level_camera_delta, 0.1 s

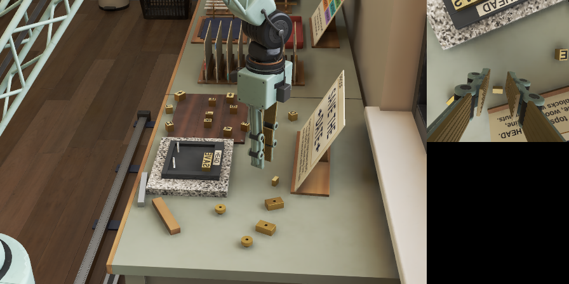R 103 854 1359, -1 100 1, 57 0 82, 29. Base. Camera 923, -1 51 86, 100 2 0

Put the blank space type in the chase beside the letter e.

R511501496500490498500 B500500500
